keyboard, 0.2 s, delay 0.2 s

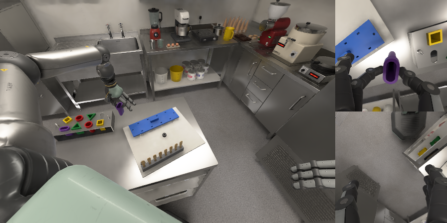R 414 384 82, 0 100 0, -90 0 43, 126, tips 0 -75 145, 23 74 147, 0 74 147, -23 74 147. L -291 564 570, 2 100 -1, -99 2 15, 25, tips 0 22 145, 23 -78 145, 0 -21 146, -23 -87 141. Base. Head 25 47. Camera 751, 0 74 68, 100 0 0

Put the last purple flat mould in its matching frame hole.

L> a50 f4 w8 q7 x15
